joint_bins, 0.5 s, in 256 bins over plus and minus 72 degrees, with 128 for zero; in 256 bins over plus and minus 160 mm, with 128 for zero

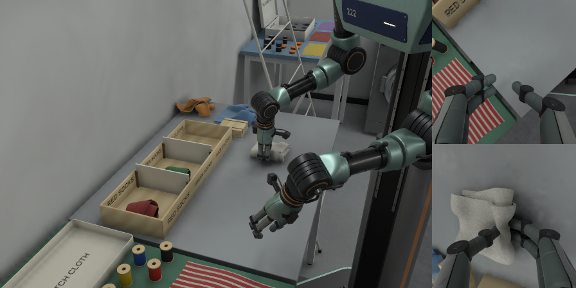R joints -24 4 98 -10 -87 -44, 211 -315 25, -22 -24 -95, 64 70 -32, 11, tips 0 -14 143, 12 15 145, -12 15 145. L joints 0 -3 90 22 -81 -2, 450 121 107, 15 -41 -90, -99 -3 -15, 25, tips 0 22 146, 12 -21 147, -12 -21 147. Torso joints 940. Base. Camera 854 809 800, -32 -81 -50, -93 38 -1

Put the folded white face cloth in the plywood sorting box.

130 126 127 125 127 128 0 128 135 125 128 123 126 128 123 126 128 128 128 128 128 128 51 128 128 128 128 128 128 128 128 128 128 128 128 128
